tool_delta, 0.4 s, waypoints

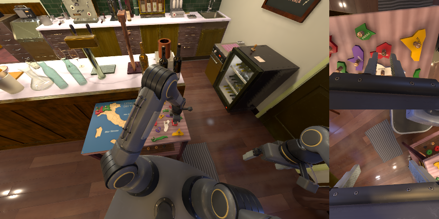R 390 479 89, 0 100 0, -96 0 28, 110. L 79 715 416, 0 100 0, -4 0 -100, 27. Base. Camera 766, 0 81 59, 100 0 0

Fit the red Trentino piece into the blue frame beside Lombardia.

R500500500 L498499524500500500500 B500500500
